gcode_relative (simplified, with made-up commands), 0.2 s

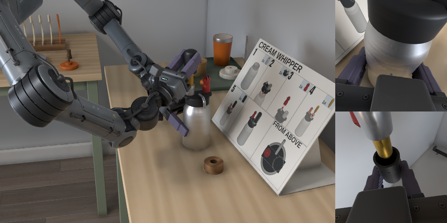R 525 -82 1125, 55 69 47, -78 62 -1, 34. L 546 -67 907, 61 -69 -40, -75 -66 0, 78. Base. Camera 492 -1244 1549, -2 89 -45, 100 2 0

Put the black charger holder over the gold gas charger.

T1 G91 G1 X0.2 Y-0.1 Z-18.6 A0.0 B0.0 C0.0 S27.6
T2 G91 G1 X0.0 Y0.0 Z0.0 A0.0 B0.0 C0.0 S68.5
